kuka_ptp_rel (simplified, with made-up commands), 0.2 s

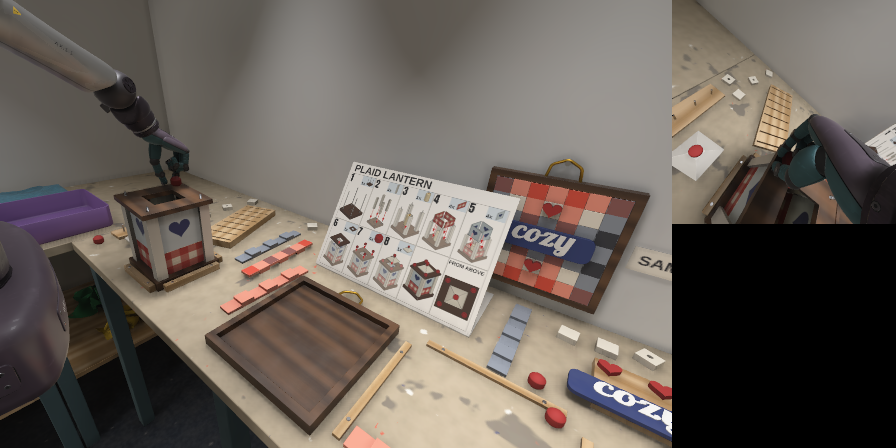R joints -84 52 -46 85 23 32 32, 442 461 214, -10 -1 -99, 98 18 -10, 2, tips 16 32 124, 16 56 124, 7 43 74, -10 41 66, -22 39 60. Torso joints 776. Base. Camera 152 -400 466, 67 62 -41, 69 -72 4

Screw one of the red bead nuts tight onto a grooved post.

GRIP(27.6)
SET_thumb({thumb_x -0.2, thumb_y -5.7, thumb_z 0.2})
SET_index({index_x -0.5, index_y 12.3, index_z -1.3})
SET_base({forward 0.1, left -0.1, turn_left -0.04})
